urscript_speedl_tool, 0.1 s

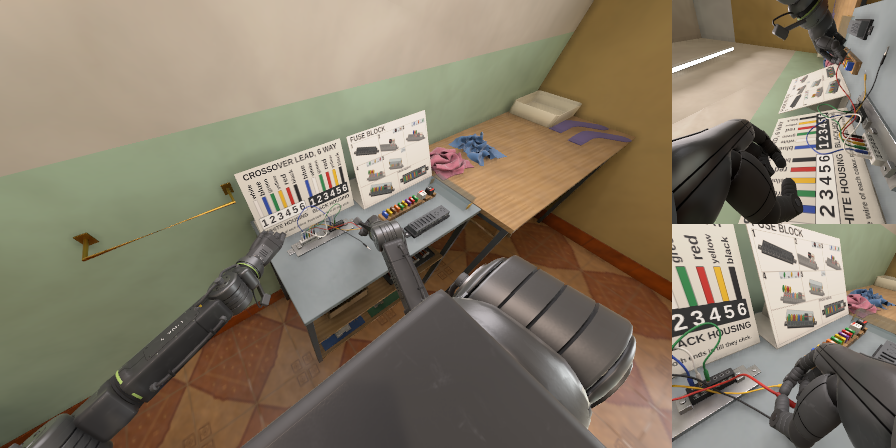R 89 609 481, -46 85 24, 49 2 87, 0, tips 15 34 90, 16 46 92, 6 37 55, -8 35 49, -18 34 45. L -177 527 373, -17 63 76, -66 50 -56, 6, tips 15 -26 90, 15 -53 92, 5 -37 62, -8 -34 56, -18 -33 49. Base. Head -34 50. Camera 700, 0 77 64, 100 0 0

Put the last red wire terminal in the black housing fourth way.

speedl(in_tool([0.075, 0.041, 0.047, -0.07, 1.03, 0.37]), a=5) # right
rq_move(255) # right
set_thumb([0.000, 0.000, 0.000]) # right
set_index([0.000, 0.000, 0.000]) # right
set_middle([0.000, 0.000, 0.000]) # right
set_ring([0.000, 0.000, 0.000]) # right
set_little([0.000, 0.000, 0.000]) # right
speedl(in_tool([0.000, 0.000, 0.000, 0.00, 0.00, 0.00]), a=5) # left
rq_move(234) # left
set_thumb([0.000, 0.000, 0.000]) # left
set_index([0.000, 0.000, 0.000]) # left
set_middle([0.000, 0.000, 0.000]) # left
set_ring([0.000, 0.000, 0.000]) # left
set_little([0.000, 0.000, 0.000]) # left
set_base([0.000, 0.000, 0.00])
set_head([0.00, 0.00])
